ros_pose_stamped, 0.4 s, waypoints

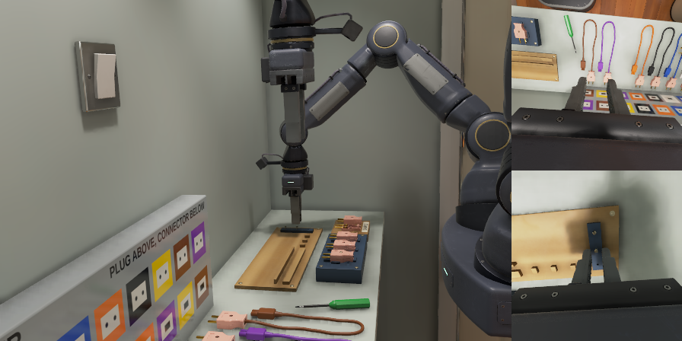R 516 -258 45, 0 0 -100, 0 -100 0, 15. L 413 269 326, -1 0 -100, 0 100 0, 30. Base. Camera 269 1054 417, 25 -95 -18, -97 -25 -5
right_pose: {position: {x: 0.5159, y: -0.2576, z: 0.0447}, orientation: {x: -1.000, y: 0.000, z: 0.001, w: 0.000}}
right_gripper: {position: 0.0150}
left_pose: {position: {x: 0.4129, y: 0.2687, z: 0.3265}, orientation: {x: 0.000, y: -1.000, z: 0.001, w: 0.003}}
left_gripper: {position: 0.0297}
base: {forward: 0.0000, left: 0.0000, turn_left: 0.000}

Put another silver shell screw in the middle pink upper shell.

right_pose: {position: {x: 0.5151, y: -0.2563, z: 0.0327}, orientation: {x: -1.000, y: -0.001, z: 0.000, w: 0.000}}
left_pose: {position: {x: 0.4128, y: 0.2687, z: 0.3265}, orientation: {x: 0.000, y: -1.000, z: 0.002, w: 0.003}}
